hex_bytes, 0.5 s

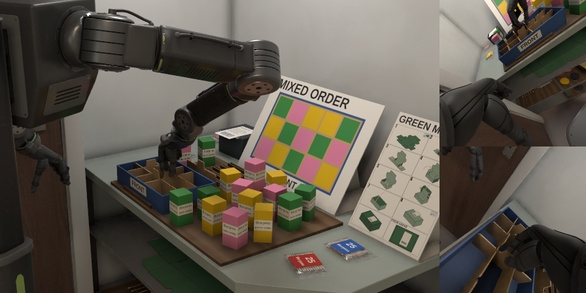R -130 605 1537, 0 100 2, -58 -1 81, 5, tips 12 32 105, 19 49 105, 5 49 105, -8 36 47, -18 35 42. L -433 625 1493, -4 100 -7, -68 -8 -73, 81, tips 13 10 103, 18 -89 104, 3 -90 105, -11 -90 102, -24 -88 86. Base. Camera 678, 0 33 94, 100 0 0

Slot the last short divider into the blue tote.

7A58196AF80A7FFB9BD2680C7E18018008108008008108008027F385180A7EA84B800800800800800800000800800800800800800800800800800800800800800800800800800
